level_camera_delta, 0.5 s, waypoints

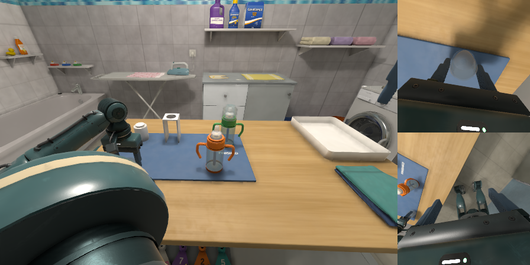R 293 64 163, 0 100 0, 66 0 -75, 110. L -247 387 423, 0 100 0, -100 0 5, 61. Base. Head 49 31. Camera 432, 0 51 86, 100 0 0

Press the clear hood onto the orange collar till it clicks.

R500500500 L521484501500500500491 B500500500
